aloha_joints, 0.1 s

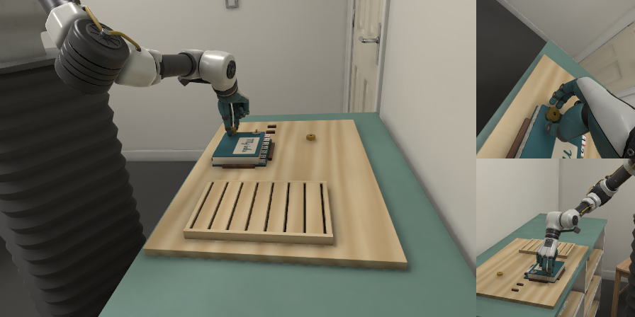R joints -23 51 111 55 -45 -16, 346 -377 63, 0 -1 -100, 88 47 0, 32, tips 15 23 125, 24 70 126, 6 70 125, -10 40 66, -21 39 59. Torso joints 449. Base. Camera -333 -1018 404, 67 61 -43, 64 -76 -9
[-0.405, 0.887, 1.944, 0.954, -0.787, -0.275, 0.33, 0.015, 0.023, 0.125, 0.024, 0.070, 0.126, 0.006, 0.070, 0.125, -0.010, 0.040, 0.066, -0.021, 0.039, 0.059, 0.449, 0.000, 0.000, 0.000]

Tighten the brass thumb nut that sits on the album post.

[-0.286, 0.929, 1.839, 1.319, -0.949, -0.781, 0.33, 0.015, 0.023, 0.125, 0.024, 0.071, 0.126, 0.006, 0.070, 0.125, -0.010, 0.040, 0.065, -0.021, 0.039, 0.059, 0.449, 0.000, 0.000, 0.000]
